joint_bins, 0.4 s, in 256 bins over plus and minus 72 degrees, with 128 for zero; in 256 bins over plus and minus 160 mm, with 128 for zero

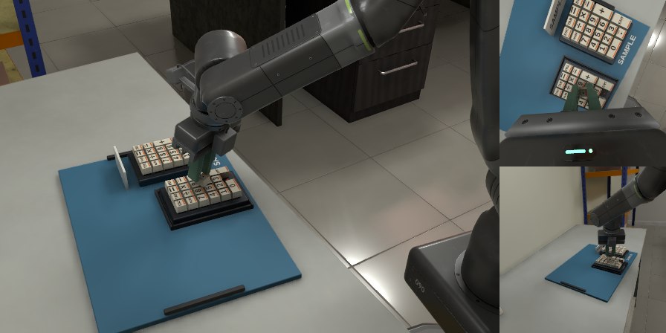R joints 22 30 90 -12 48 44, 498 -286 75, 14 -22 -97, -86 -51 0, 15. Torso joints 329. Base. Camera 697 492 685, -28 -75 -60, -94 35 -1

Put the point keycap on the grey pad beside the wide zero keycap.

131 126 133 121 136 172 27 128 128 128 128
